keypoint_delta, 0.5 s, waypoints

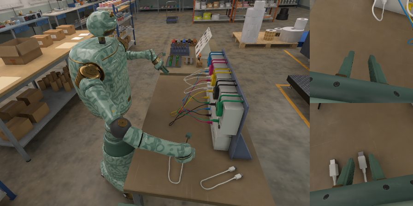R 118 786 628, 14 75 64, 98 0 -22, 32. L 68 658 1349, 65 75 -10, -16 0 -99, 32. Base. Camera 1674, -3 58 81, 100 5 0

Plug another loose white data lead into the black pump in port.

R501512502499501499500501500 L500500500499500499500500499 B500500500
